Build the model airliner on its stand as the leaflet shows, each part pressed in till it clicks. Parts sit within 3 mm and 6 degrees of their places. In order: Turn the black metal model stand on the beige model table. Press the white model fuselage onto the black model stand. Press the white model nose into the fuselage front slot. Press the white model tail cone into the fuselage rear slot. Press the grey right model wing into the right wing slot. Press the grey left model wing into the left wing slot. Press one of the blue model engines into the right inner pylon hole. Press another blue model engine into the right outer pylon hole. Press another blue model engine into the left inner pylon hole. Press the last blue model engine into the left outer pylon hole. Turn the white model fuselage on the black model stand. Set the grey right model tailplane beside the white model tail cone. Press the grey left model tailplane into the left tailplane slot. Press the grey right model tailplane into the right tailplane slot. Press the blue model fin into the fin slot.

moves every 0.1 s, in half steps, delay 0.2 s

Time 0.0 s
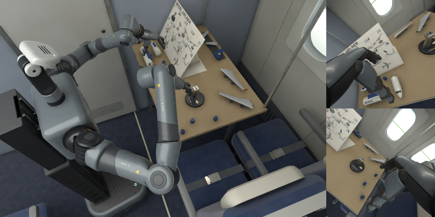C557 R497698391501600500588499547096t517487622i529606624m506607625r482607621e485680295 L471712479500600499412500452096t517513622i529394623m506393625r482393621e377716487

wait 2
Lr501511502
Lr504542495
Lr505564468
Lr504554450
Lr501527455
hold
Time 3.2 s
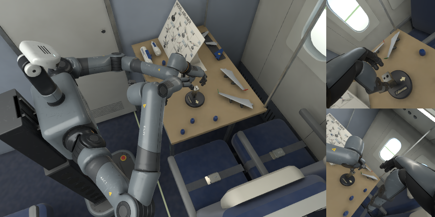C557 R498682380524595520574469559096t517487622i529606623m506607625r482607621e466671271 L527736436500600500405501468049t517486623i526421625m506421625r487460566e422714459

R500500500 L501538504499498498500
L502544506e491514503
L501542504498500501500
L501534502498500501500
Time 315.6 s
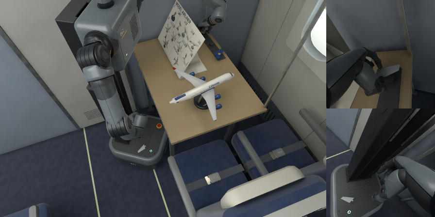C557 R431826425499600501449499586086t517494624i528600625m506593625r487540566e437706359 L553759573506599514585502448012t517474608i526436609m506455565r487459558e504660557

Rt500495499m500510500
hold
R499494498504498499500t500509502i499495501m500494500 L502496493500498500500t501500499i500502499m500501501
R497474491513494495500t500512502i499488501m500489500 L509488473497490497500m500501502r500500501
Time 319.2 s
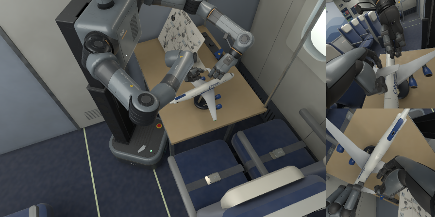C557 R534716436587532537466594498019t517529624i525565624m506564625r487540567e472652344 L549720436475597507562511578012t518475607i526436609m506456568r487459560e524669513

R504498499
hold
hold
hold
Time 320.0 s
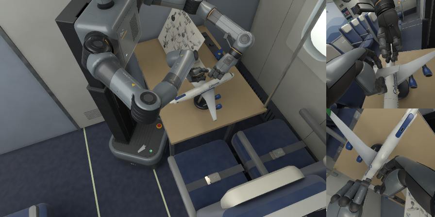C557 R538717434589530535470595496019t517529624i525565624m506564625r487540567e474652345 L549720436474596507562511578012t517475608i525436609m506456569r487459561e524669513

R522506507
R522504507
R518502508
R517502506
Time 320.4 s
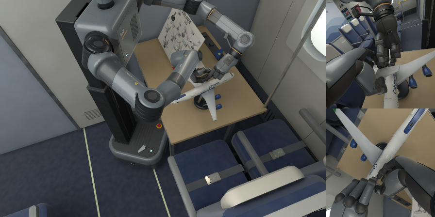C557 R544718436589530534470595495019t517529624i525565624m506564625r487540567e477654348 L549720436474596507562511578012t517475608i525436609m506456569r487459561e524669513

R512502504
hold
hold
hold
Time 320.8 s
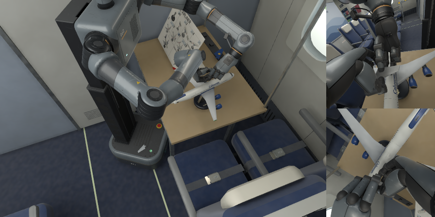C557 R546718436589530535470595495019t517529624i525565624m506564625r487540567e478654349 L549720436474596507562511578012t517475608i525436609m506456569r487459561e524669513

Rt500506500i500496500m500494500
R498500501499500503500
Rt500506500i500495500m500494500
Rt500505500i500495500m500494500
Rt500505500i500495500m500494500
Rt500505500i500495500m500494500
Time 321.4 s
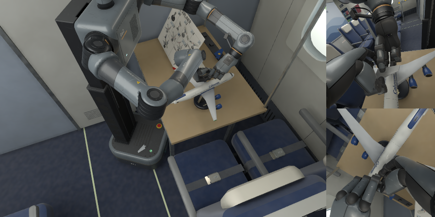C557 R545719437589531534469595494007t517535624i525560625m506558625r487540567e478654349 L549720436474596507562511578012t517475608i525436609m506456569r487459561e524669513

Rt500505500i500495500m500498499
Rt500500499i500495500
Rt501512496i500495498m500493496 Lt502499499
Rt504533483i499485492m500482490r500500498
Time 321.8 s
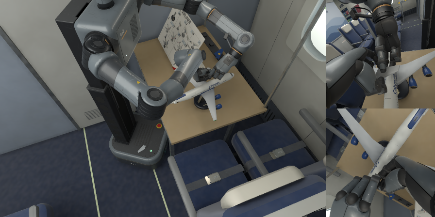C557 R545719437589531534469595494001t517538624i524555625m506555625r487540567e478654349 L549720436474596507562511578012t517475608i525437609m506456569r487459561e524669513

Rt509549467i498476486m500474483r500500497
Rt511552461i498473484m500472481
Rr500500497
Rt511550462r500500497
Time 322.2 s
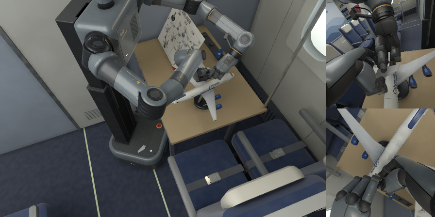C557 R545719436589531534469595494000t516541623i524554624m506553624r487540564e478654349 L549720436474596507562511578013t518475608i525436609m506456569r487459561e524669513

Lt500499500i500501499
Rm500472480r500500497 Li500501500
Lt500501500i500499500
Lt500502500i500499500
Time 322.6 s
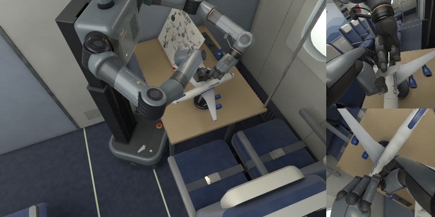C557 R545719436589531534469595494000t515541623i524554624m506554625r487540560e478654349 L549720436474596507562511578013t518475608i526436609m506456569r487459561e524669513

Rr500501498 Lt500503500i500498500
Lt500503500i500497500
Lt500506500i501492500m500500501r500500501
Rr500501498 Li501492500m500500503r500501503
Lt500503500m500500504r500501504
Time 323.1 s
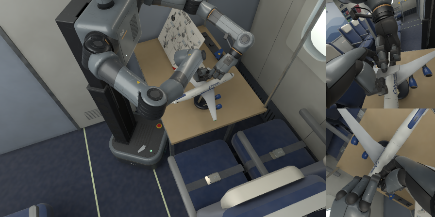C557 R545719437589531534469595494000t515541623i524554624m506554625r487541558e478654349 L549720436474596507562511578018t518479608i526432609m506456569r487459561e524669513

Lm500500504r500501504
L500498500m500500503
L505486496m500500502
L511472494r500500501
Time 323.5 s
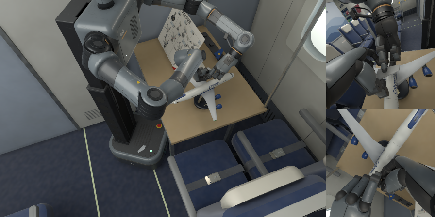C557 R545719437589531534469595494000t515541623i524554624m506554625r487542556e478654349 L550720436474596507562511578024t518482608i526426609m506456574r487460566e524669513

L512464491
L512462491
L510466492
L509472495
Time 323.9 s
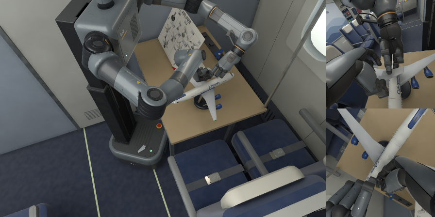C557 R545719436589531534469595494000t515541623i524554624m506554625r487542556e478654349 L552712434474596507562511578024t518482608i526426609m506456575r487460567e525666511

Rt513549462r500501500 L506484498
hold
hold
hold
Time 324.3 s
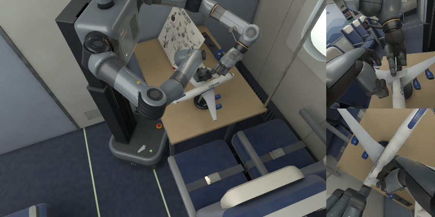C557 R545719437589531534469595494000t516541623i524554624m506554625r486543556e478654349 L553709434474596507562511578024t518482608i526426609m506456575r487460567e526664510

hold
hold
L498500501
Rt512549463i498472483
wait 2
R484496508503508509500 L495496487497510491500
R468494518507516519500 L493492475491522482500
R446490526506520528500 L489488464488532474500
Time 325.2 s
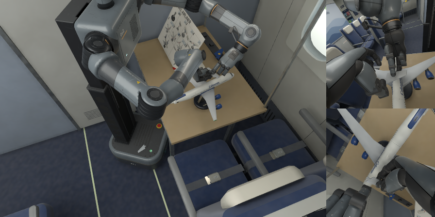C557 R545719437589531534469595495000t516541623i524554624m506553625r486543556e478654350 L553709433475597507563511577024t518482608i526426609m506456575r487460567e526664509

R426486529504520535500e518496519 L486488456487538471500
R408488527504520541500e514496516 L487484452486542469500
R401492521508522544500e507502506 L487484452486544467500
R398504507510528545500e494516496 L484482450484546468500
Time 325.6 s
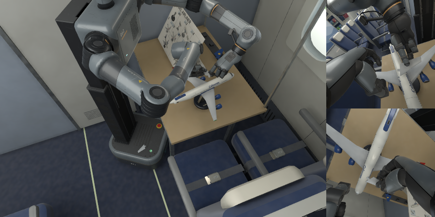C557 R532717442584549523448586505000t517541623i524554624m506553625r486543556e481654353 L551707425496600502581502558024t518482608i526426609m506456575r487460567e527660504

R400516494513532546500 L485480452486546467500
R404528482515534546500 L484478450486546469500
R404536476514536544500 L482478451486546469500
R405542473511538543500 L482478451489546470500
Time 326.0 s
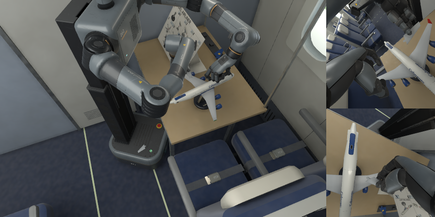C557 R507721442564576511425560528000t517541623i524554624m506553625r486543556e478659350 L549703413521597487595483525024t518482608i526426609m506456575r487460567e528656498

R407546472511538543500 L480478452489546470500
R411552473511540541500 L478476453489548470500
R415556472510540539500 L476474453491548469500
R417560471509540537500 L477474455491546469500
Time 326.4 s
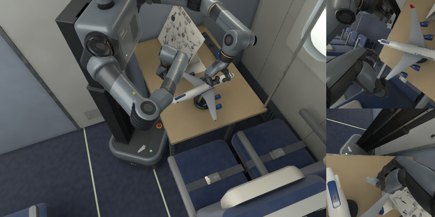C557 R486732435540592503422532554000t517541623i524554624m506553625r486543556e465667342 L545698401535588469592462493024t518482608i526426609m506456575r487460567e527651492

R419564472509542535500 L475476454491548469500
R420570474509544535500 L473474455493548469500
R425574476508544533500 L469474456495548470500
R426578478507544531500 L467474457495548470500
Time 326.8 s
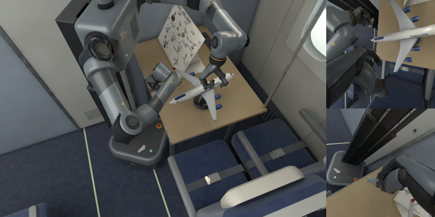C557 R470744430518598501435511575000t517541623i524554624m506553625r486543556e448673335 L541693392540579453576443469024t518482608i526426609m506456575r487460567e527646487

R431580481508546529500 L467474457495548470500
R434586482508548529500e428518496 L463474458495548470500
R437590485508548529500 L462474461498548471500
R443594489508548527500 L460476461498548471500
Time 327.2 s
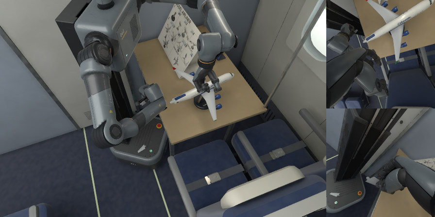C557 R454761425495600505464493593000t517541623i524554624m506553625r486543556e431677333 L534687382536568436546427449024t518482608i526426609m506456575r487460567e525640481

R449598493507550525500 L458476462497548469500
R456602497508550521500 L455476465499548468500
R464606500507550519500 L453478466501548468500
R477608506506548515500 L452478467501548468500
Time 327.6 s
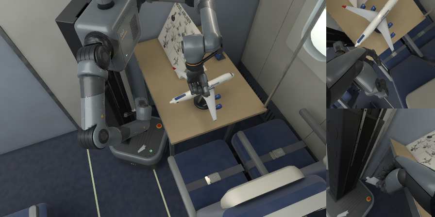C557 R440785423477596518507483598000t517541623i524554624m506553625r486543556e416686337 L524681372524559423503420440024t518482608i526426609m506456575r487460567e523635476

R489610510504546511500 L450480469501548468500
R503612514502544506500 L449482472504546469500
R513610517499542504500 L451484476504544469500
R519602517499538503500 L454484479502540471500
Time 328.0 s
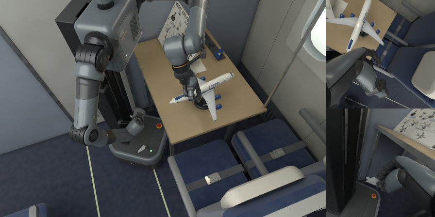C557 R436809424476592530542482589000t517541623i524554624m506553625r486543556e402701352 L513676364509557418463426444024t518482608i526426609m506456575r487460567e520629471

R521590516499534503500 L459488481503536473500
R517570513501528504500 L467490486503530478500
R514548508502522506500 L473494491503524484500
R507524502501512504500 L485496495501512491500
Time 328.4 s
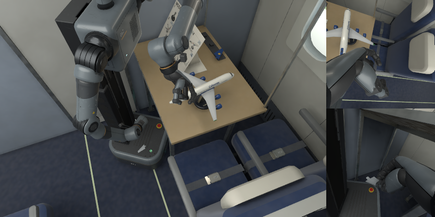C557 R439827428481591535562483577000t517541623i524554624m506553625r486543556e401713372 L504674360499558419437436455024t518482608i526426609m506456575r487460567e517625468

R503508501 L495500498
hold
hold
hold
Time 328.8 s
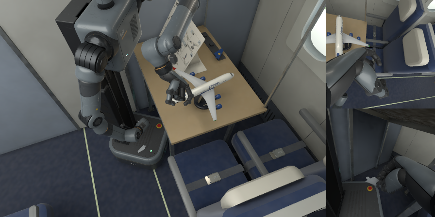C557 R440831428481591538568484572000t517541623i524554624m506553625r486543556e402715376 L501673359496559419430440460024t518482608i526426609m506456575r487460567e516624467

hold
Ri498471482
hold
L501500502
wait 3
R500502500
R500508500e501508502 L500506500e502512499
R502514499e499516503 L500516500e502520499
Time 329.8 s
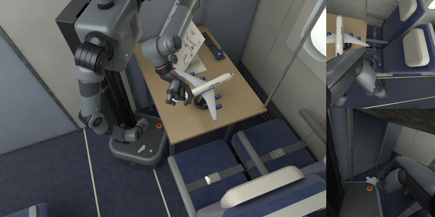C557 R440832428481591538568484572000t517541623i524554624m506553625r486543556e402715376 L501673360496559419431440460024t518482608i526426609m506456575r487460567e516624468

R500522500e498524501 L500524500e500526500
R500530500e499530498 L500530500e500530500
R500538500e500538500 L500536500e500538500
R500544500e503544503 L500544500e500542500
